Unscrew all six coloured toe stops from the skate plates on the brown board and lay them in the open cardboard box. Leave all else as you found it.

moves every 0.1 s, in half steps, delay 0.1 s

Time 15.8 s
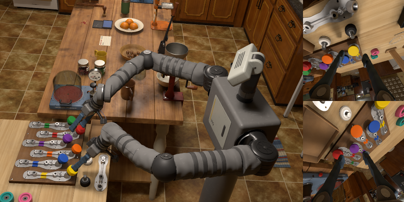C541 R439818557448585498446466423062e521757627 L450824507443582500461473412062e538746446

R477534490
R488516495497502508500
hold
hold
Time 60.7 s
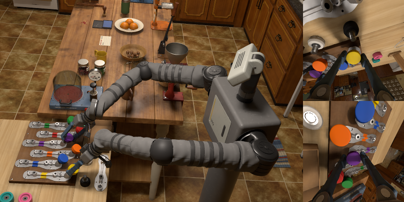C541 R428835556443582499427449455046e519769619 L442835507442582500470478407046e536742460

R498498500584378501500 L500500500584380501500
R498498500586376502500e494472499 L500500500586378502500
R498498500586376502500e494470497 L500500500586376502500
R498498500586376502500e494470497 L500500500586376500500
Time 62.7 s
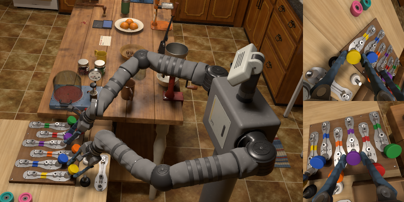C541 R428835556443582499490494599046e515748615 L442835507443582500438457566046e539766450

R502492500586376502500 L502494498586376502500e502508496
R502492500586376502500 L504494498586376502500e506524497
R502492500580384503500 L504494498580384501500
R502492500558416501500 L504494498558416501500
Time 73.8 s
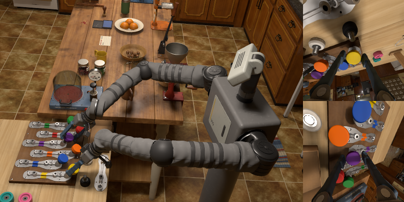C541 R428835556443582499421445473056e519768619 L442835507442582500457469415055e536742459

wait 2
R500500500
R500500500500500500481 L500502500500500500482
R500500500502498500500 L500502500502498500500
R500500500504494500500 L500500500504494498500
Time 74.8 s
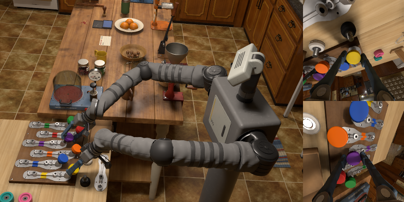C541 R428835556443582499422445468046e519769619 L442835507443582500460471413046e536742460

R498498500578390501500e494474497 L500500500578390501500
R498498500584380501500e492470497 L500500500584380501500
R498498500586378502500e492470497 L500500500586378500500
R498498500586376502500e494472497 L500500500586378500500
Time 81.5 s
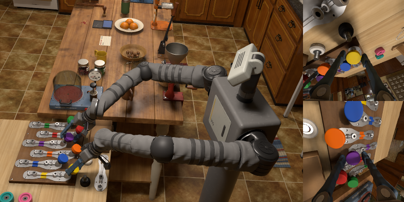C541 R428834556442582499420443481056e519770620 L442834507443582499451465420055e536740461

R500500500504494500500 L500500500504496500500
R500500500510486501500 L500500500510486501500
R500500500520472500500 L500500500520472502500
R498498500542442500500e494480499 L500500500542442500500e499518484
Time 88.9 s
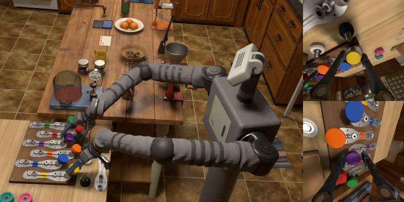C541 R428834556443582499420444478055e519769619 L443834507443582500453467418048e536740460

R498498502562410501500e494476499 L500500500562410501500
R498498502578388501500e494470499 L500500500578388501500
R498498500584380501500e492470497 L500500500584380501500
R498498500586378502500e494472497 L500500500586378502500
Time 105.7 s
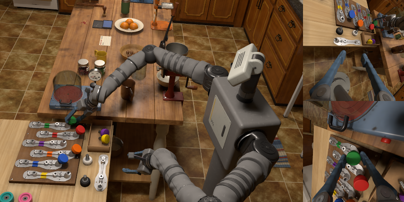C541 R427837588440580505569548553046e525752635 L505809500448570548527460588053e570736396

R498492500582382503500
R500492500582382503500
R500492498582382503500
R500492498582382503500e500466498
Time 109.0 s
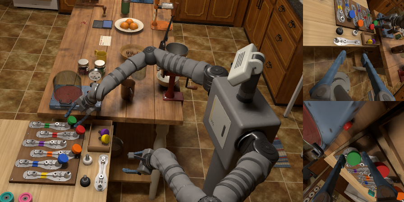C541 R426837589445583503569547445056e525756635 L505809500448570548527460588053e570736396

R500502500416622495500e502510502
R500500500420614495500
R502500500444582497500
hold
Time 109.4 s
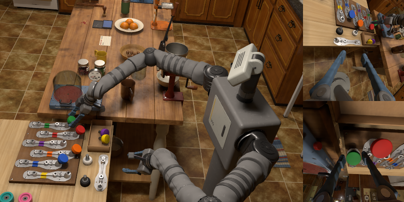C541 R426837589448585500511507401056e526758635 L505809500448570548527460588053e570736396

R500500500490516499500
R500500498
hold
hold
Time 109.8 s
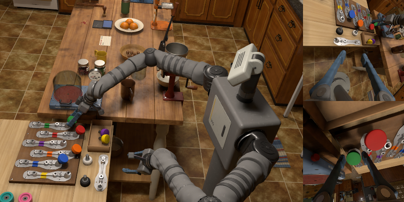C541 R427837588448586499492494401056e526758636 L505809500448570548527460588053e570736396

hold
R500500500500498500481
R500500500504494500500
R500500502510486501500
R500500500520472500500
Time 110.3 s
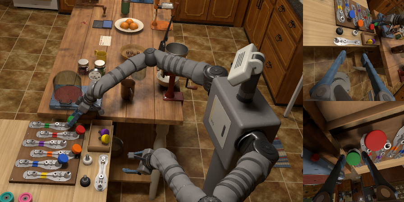C541 R427837588448586499494495400051e526758636 L505809500448570548527460588053e570736396

R500500500540442502500
R500500500560414501500
R500498500574394501500e493486491
R498498502580386501500e493484491
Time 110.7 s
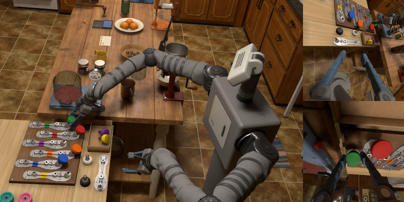C541 R427837588448585502528519406046e526758635 L505809500448570548527460588053e570736396

R498498502582382501500e494484495
R498498502582382501500
R498498502582382501500
R498496502582382501500
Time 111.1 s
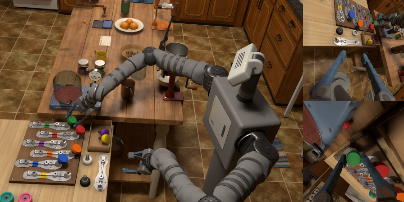C541 R427837588445583505576553462046e525756634 L505809500448570548527460588053e570736396

R498496502582382501500
R498494502584382501500e502480504
R498494500584382501500e501478506
R498494500582384501500e503476506
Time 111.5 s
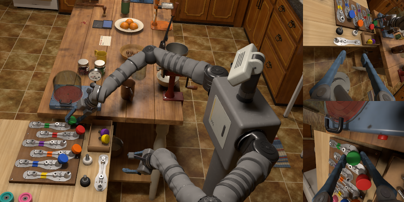C541 R427837588441580505573551544046e525754635 L505809500448570548527460588053e570736396

R500494500582384501500e503476506
R500492500582382503500e503474506
R500492500582382503500
R500492498582382503500
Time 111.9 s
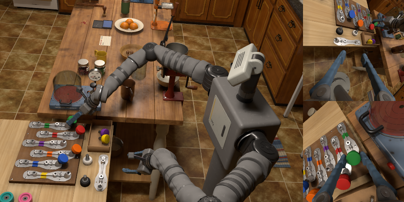C541 R427837588438578501522516596046e525750636 L505809500448570548527460588053e570736396

R500492498582382503500
R500492498582382503500
R502492498582382501500
R502492498578388503500
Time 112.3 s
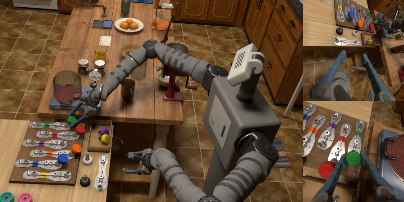C541 R427837588439579496456470584046e525746636 L505809500448570548527460588053e570736396

R502492498556420501500
R502492498530456501500
hold
hold
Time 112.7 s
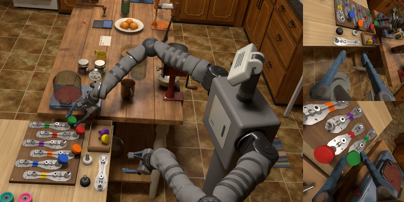C541 R427837588441580494427449546046e525742634 L505809500448570548527460588053e570736396

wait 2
R502492498498502502510
R502492498492510501500e505508508
R500492498470544499500e507522513
R500494498446580497500e507528513
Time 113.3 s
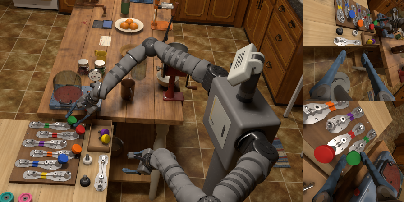C541 R427837588440580494427450547046e525742634 L505809500448570548527460588053e570736396

R504504504426608495500e505532510
R502508504420618495500
R500506504418622497500
R500504502416622497500
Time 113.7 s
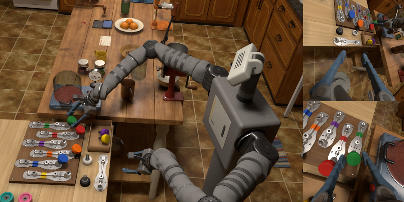C541 R427835588439579497465476590056e526747636 L505809500448570548527460588053e570736396

R500504502414622496500
R500502502414620496500e500518500
R500504502414620496500e498516498
R498502500416620499500e498516496
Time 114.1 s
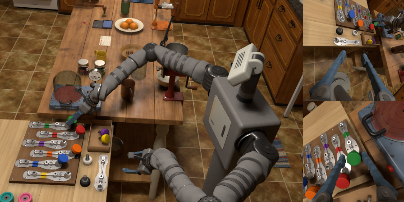C541 R427836588440580500533525591056e526751636 L505809500448570548527460588053e570736396

R500502500416622499500e498518498
R500500500416622499500e500516498
R502502500416622499500e500516498
R500500500418622499500e500514498
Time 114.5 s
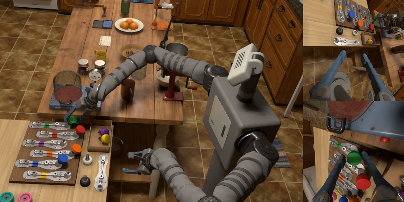C541 R426836589442582502579555528056e526754636 L505809500448570548527460588053e570736396

R500502500418622499500e500514498
R500500500418622499500e500514498
R500500500418622497500e500512498
R502500500416622497500e502512500
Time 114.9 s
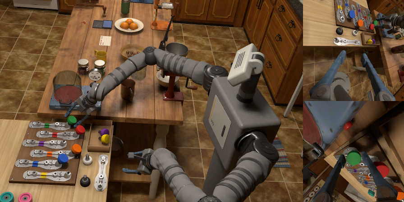C541 R426836589444583503569548445056e526756636 L505809500448570548527460588053e570736396

R502500498416622495500e502510502
R500500500420614495500e504510504
R500500500444582497500
R500502500470544497500
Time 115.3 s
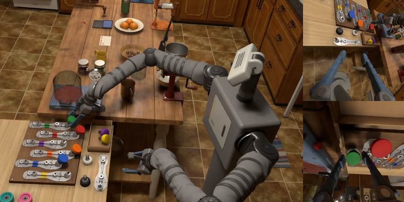C541 R427836588448585500511507401056e526758636 L505809500448570548527460588053e570736396

hold
hold
R500500500
hold
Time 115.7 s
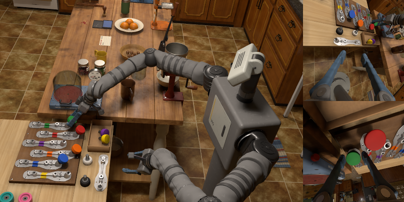C541 R427837588449586499492494401056e526759636 L505809500448570548527460588053e570736396

R500500500500498500481
R500500500502496500500
R500500500506490501500
R500500500514482501500
R500500500530458501500
R500500500550428500500
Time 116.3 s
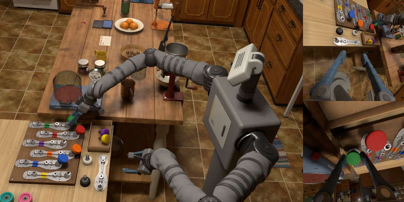C541 R427837588449586499497497400046e526759636 L505809500448570548527460588053e570736396

R500498500568402502500
R500498502578388501500e495486493
R500498502582384501500e494484495
R500498502582382501500e496484498
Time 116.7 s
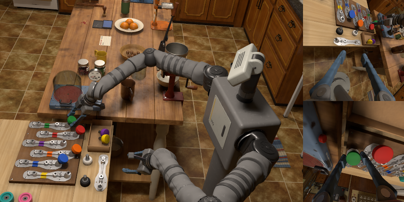C541 R427837588448585503544530415046e525758635 L505809500448570548527460588053e570736396

R500498502582382501500e498486500
R498496502582382501500e500486502
R498496502582382501500e501486506
R498496502582382501500e503484506
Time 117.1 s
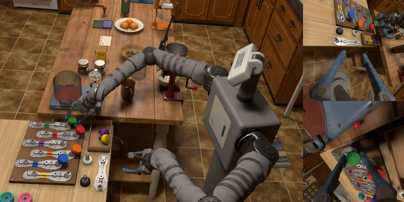C541 R427837588444583506581556483046e525755634 L505809500448570548527460588053e570736396

R498494502582382501500e505484508
R498494502582382501500e505482508
R500494502582382503500e505480508
R500492500582382503500
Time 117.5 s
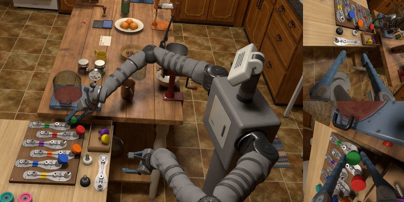C541 R427837588440580504564545562046e525753635 L505809500448570548527460588053e570736396

R500492500582382503500
R500492500582382503500
R500492498582382503500
R500490498582382501500
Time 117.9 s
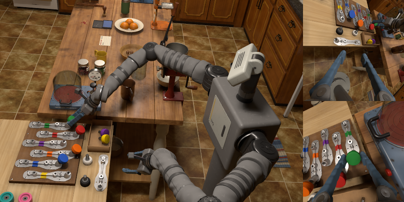C541 R427836588438578500505504600046e526749636 L505809500448570548527460588053e570736396

R500492498582382501500
R502492498582382501500e495462492
R502492498566402502500e495466490
R502492498542438502500
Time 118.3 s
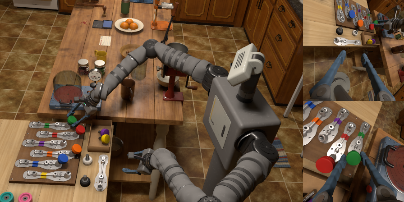C541 R427836589439579495442460571046e525745636 L505809500448570548527460588053e570736396

hold
hold
hold
hold
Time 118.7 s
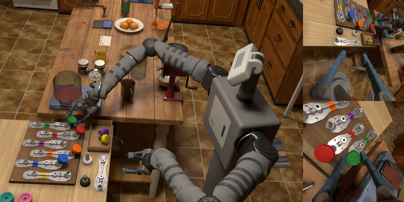C541 R427836589440580494427449545046e525742634 L505809500448570548527460588053e570736396

R500492498496502500510
R500492498490512499500
R500492498468546499500e505518510
R500492498444582497500e509534517
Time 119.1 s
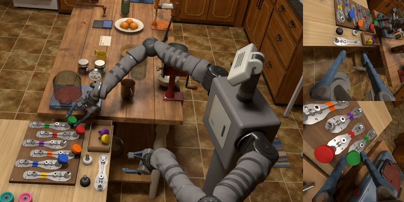C541 R427836589440580494428450549046e525742634 L505809500448570548527460588053e570736396

R500494500426608497500
R502508504420618495500
R500506504418620495500
R500504502416620497500
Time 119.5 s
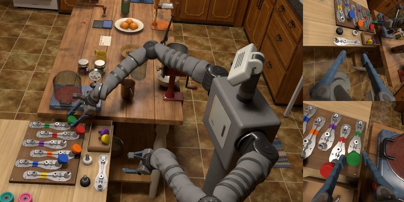C541 R427835588439579498473482595056e526748636 L505809500448570548527460588053e570736396

R502504502414622496500
R500504502414622496500e500518498
R500502500414620496500e498514496
R500502500416620499500
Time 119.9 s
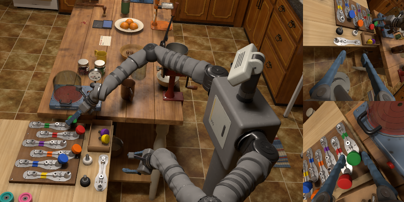C541 R427836589441580501541530586056e526752637 L505809500448570548527460588053e570736396

R500502500416620499500
R500502500416622499500
R500502500416622499500
R500500500418622499500e498512496
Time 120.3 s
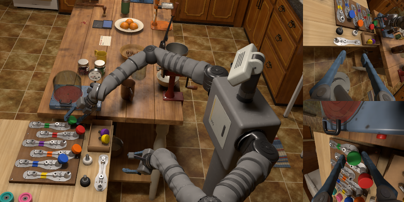C541 R427836589442582502581557517056e526755636 L505809500448570548527460588053e570736396

R500500500418622499500e498510496
R500500500418622499500e498508496
R502502500418622497500
R500500500416622497500
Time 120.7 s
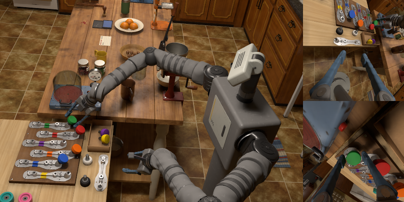C541 R427836589445583502563544436056e526757636 L505809500448570548527460588053e570736396

R500500498416622495500
R500500500420614495500
R500500500444582497500
R502502500470544497500
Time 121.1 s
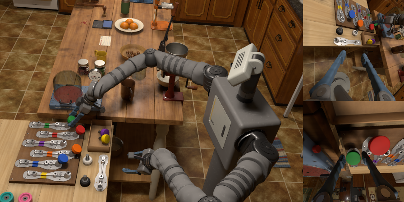C541 R427836588448585499504502400056e526759636 L505809500448570548527460588053e570736396

hold
hold
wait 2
R500500500502498500481
R500500500504494500500
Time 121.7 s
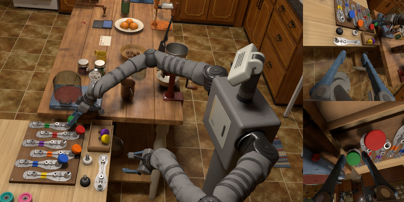C541 R427836588449586499492494401056e527760636 L505809500448570548527460588053e570736396

R500498500510486501500
R500498500518472502500e496490498
R500498500540442502500
R500498500560414501500
